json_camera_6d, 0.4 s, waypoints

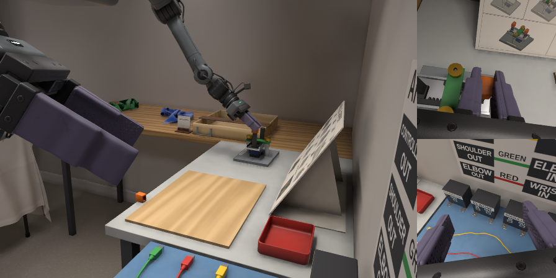R -74 4 279, 82 53 24, 15 20 -97, 94. L 181 -47 1250, 69 71 -16, -44 23 -86, 17. Base. Camera 1263, 3 -96 -28
{"right": {"position": [-0.074, 0.004, 0.279], "rotation": [0.557, -0.826, -0.081, 0.153, 0.198, -0.968], "gripper": 0.094}, "left": {"position": [0.181, -0.047, 1.250], "rotation": [0.575, -0.665, -0.476, -0.445, 0.234, -0.865], "gripper": 0.017}, "base": [0.000, 0.000, 0.000]}

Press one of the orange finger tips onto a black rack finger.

{"right": {"position": [-0.074, 0.005, 0.279], "rotation": [0.557, -0.826, -0.081, 0.153, 0.198, -0.968], "gripper": 0.094}, "left": {"position": [0.182, -0.042, 1.251], "rotation": [0.575, -0.665, -0.476, -0.445, 0.234, -0.864], "gripper": 0.001}, "base": [0.000, 0.000, 0.000]}
